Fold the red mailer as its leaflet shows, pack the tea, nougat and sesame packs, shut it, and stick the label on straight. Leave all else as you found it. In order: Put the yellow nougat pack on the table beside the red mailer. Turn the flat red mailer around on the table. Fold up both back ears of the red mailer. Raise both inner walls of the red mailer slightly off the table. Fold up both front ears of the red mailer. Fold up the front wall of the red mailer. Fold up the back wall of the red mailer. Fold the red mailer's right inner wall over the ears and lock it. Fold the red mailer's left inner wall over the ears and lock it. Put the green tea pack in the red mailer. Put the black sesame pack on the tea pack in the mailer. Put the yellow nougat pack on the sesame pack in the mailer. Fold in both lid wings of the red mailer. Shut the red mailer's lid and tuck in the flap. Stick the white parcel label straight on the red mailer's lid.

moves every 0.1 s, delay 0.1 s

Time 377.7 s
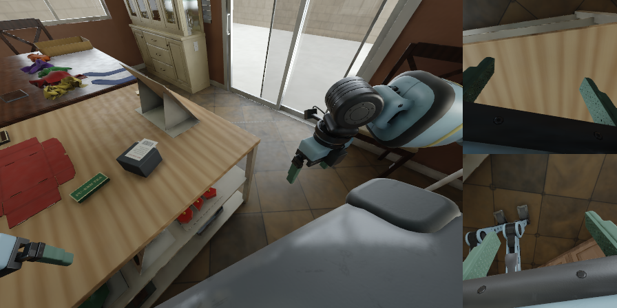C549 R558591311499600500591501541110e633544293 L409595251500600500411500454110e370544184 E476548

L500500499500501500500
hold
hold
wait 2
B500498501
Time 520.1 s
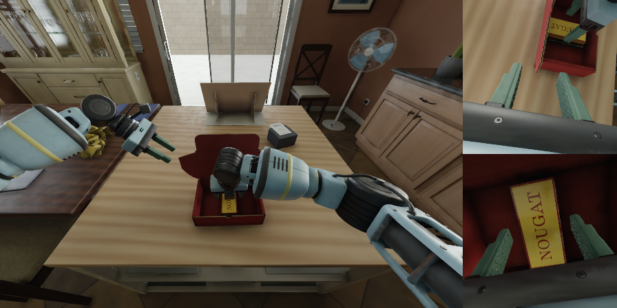C543 R501621328496597524599501512075e578572291 L455589342567574503503501400045e385556271 E500542

R500468498502482503500e515482503
R502468497503482503497
R507469495503482503496
R509472491502481503497
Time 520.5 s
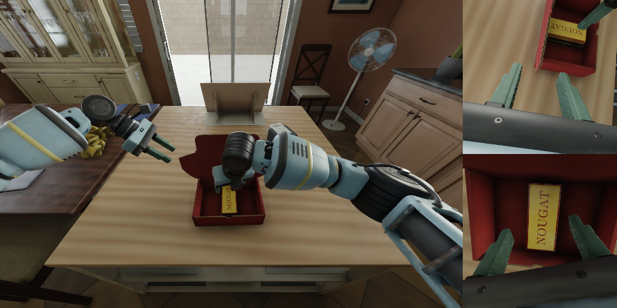C543 R503607326485596525592504539071e585566292 L455589342567574503503501400045e385556271 E500542

R513474488502481503500
R517479486503482502497
R521481488503482502500
R524482491502482503497
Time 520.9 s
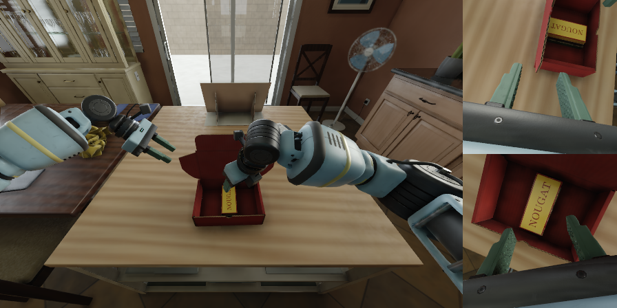C543 R509598321476594524580505560066e594563290 L455589342567574503503501400045e385556271 E500542

R526484497502482503500
R527485501502482503497
R526486505502481503500
R526487508503481503497
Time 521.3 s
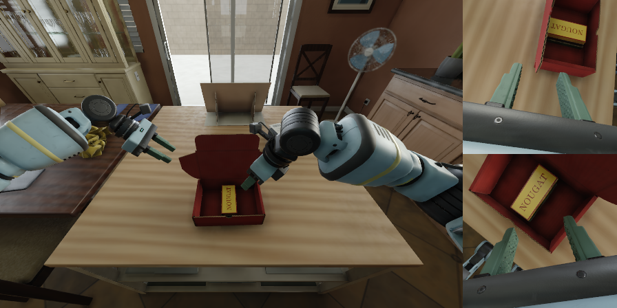C543 R520591320465592520560506580060e608561284 L455589342567574503503501400045e385556271 E500542

R526488510503482503500
R526489511502482502497e518493489
R526489512502481502500
R526489513503481503497
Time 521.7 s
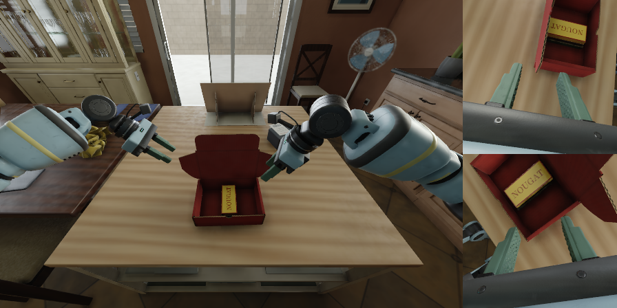C543 R533585326456589511532504595054e619558278 L455589342567574503503501400045e385556271 E500542

R524491516503481503500
R522494521503482503497
R517497526503483502500
R514502529502484502497
